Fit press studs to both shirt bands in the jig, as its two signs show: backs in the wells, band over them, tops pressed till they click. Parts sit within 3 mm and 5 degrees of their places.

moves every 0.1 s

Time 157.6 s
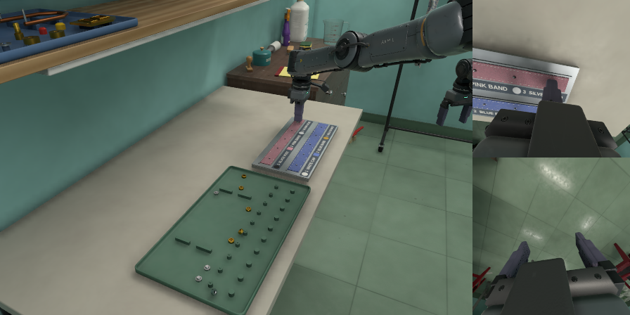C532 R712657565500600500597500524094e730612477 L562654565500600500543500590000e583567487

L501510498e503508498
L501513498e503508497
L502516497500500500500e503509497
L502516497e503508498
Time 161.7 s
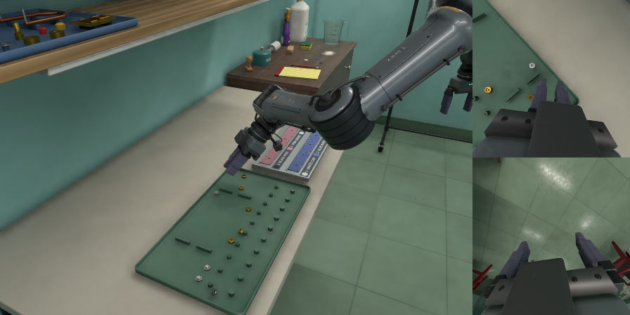C532 R713645565500600500597500524094e730599477 L495649466437576483476502597020e552573399

L475504464500493507500
L483506474500495505503
L490505484499497504500
L494503492499498502500
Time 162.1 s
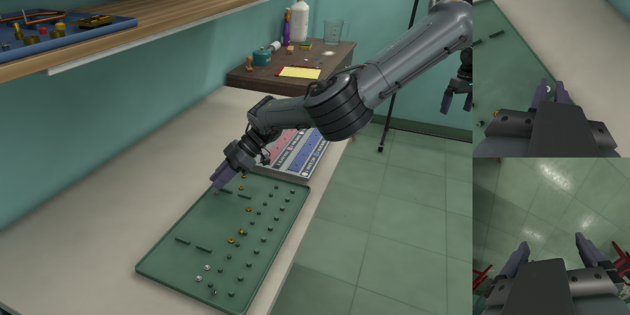C532 R713645565500600500597500524094e730599477 L487651453432570477468500595020e549567395

L497502497
hold
hold
hold
hold
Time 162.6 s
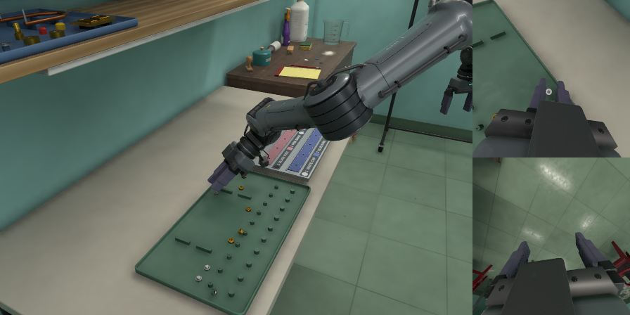C532 R713645565500600500597500524094e730599477 L486651452432570477467500595023e549567395

L501505500500497500500
L502509500500494500500
L502510501500495500500
L501509501
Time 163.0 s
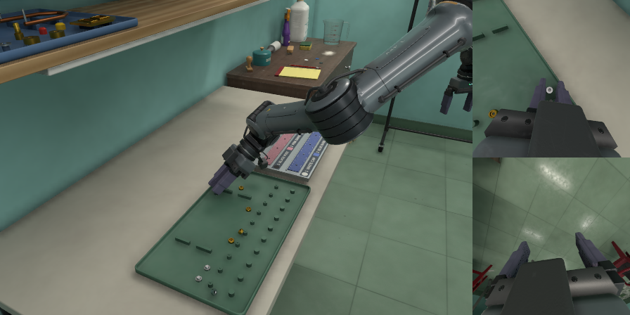C532 R713645565500600500597500524094e730599477 L487655452434570473462500592023e550570398

L499506500
L500505499
hold
hold
